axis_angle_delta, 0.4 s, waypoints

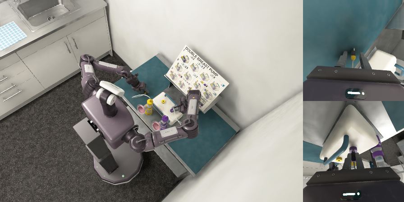R 496 -144 136, -41 41 -82, -71 -71 0, 13. L 466 149 27, 37 -43 -82, 54 -62 57, 39. Base. Camera -127 -434 1553, 34 28 -90, 74 -66 7

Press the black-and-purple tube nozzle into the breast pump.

right position: -0.2 0.0 -2.4; rotation: -0.89 -0.45 -0.02 1.5; gripper: 0.7
left position: 0.1 -0.1 -0.1; rotation: -0.99 -0.12 0.02 0.1
base: 0.0 0.0 0.0
